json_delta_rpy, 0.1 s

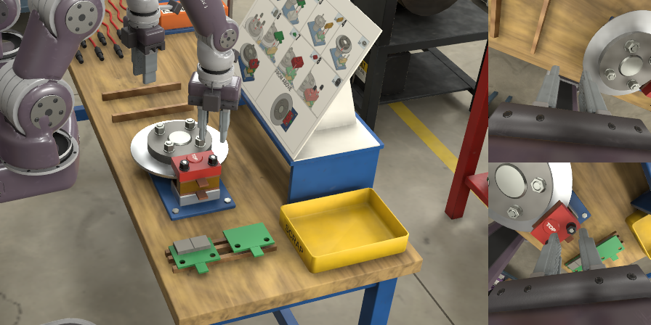R 414 -104 165, 0 0 -100, 85 -53 0, 30. L 354 148 173, 0 0 -100, 21 -98 -1, 32. Base. Camera -112 -1325 1070, 35 72 -59, 91 -40 6

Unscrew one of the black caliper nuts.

{"right": {"position": {"x": 0.2, "y": -0.3, "z": -1.2}}}
